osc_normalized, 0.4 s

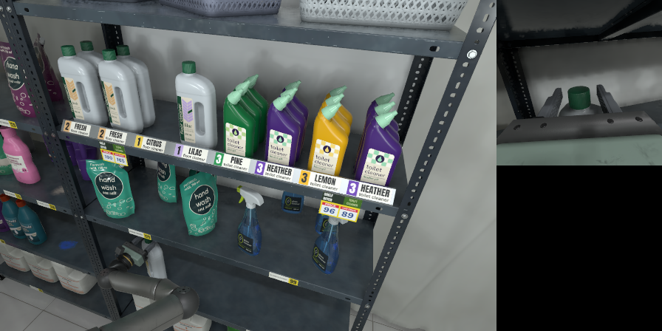R 616 139 249, 98 -19 10, -19 -98 0, 62. Base. Camera -148 -537 1240, 80 25 -54, 32 -95 3

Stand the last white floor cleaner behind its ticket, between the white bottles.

[0.002, -0.002, -0.002, -0.007, -0.003, 0.000, 0.61, 0.000, 0.000, 0.000]
